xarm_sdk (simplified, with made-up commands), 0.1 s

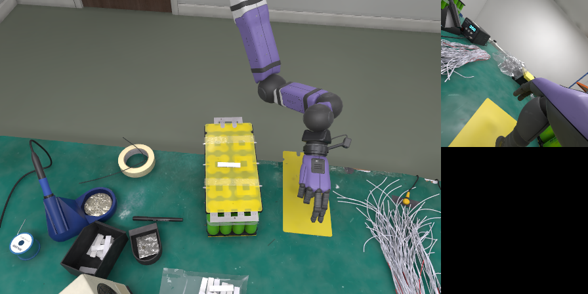R 577 256 60, 36 -2 -93, 93 1 36, 84, tips 15 -2 122, 24 97 121, 6 96 123, -9 32 79, -18 33 71. Base. Camera 1039 46 883, -61 -6 -79, -11 99 1
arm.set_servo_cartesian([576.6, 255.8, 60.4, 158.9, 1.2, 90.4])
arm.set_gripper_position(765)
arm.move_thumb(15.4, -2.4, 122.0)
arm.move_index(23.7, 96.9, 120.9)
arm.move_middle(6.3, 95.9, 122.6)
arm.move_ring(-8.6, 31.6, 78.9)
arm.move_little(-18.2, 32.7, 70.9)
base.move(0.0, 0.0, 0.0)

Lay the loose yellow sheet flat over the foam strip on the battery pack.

arm.set_servo_cartesian([541.6, 254.8, 67.8, 153.9, 1.9, 90.8])
arm.set_gripper_position(604)
arm.move_thumb(15.0, 9.4, 121.9)
arm.move_index(23.7, 89.0, 122.1)
arm.move_middle(6.3, 83.3, 122.5)
arm.move_ring(-8.6, 31.5, 78.2)
arm.move_little(-17.4, 33.3, 71.4)
base.move(0.0, -0.2, 0.0)
